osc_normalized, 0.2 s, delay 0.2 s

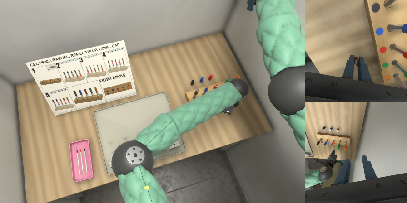R 993 -385 414, -30 -8 -95, 28 -96 0, 30. L 746 -220 69, 0 0 -100, 81 -59 0, 11. Base. Camera 534 220 1068, 34 -14 -93, -38 -92 0

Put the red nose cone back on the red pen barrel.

[-0.002, 0.001, 0.002, 0.000, 0.000, 0.000, 0.46, 0.155, -0.026, 0.264, -0.001, -0.003, 0.086, 0.85, 0.000, 0.000, 0.000]
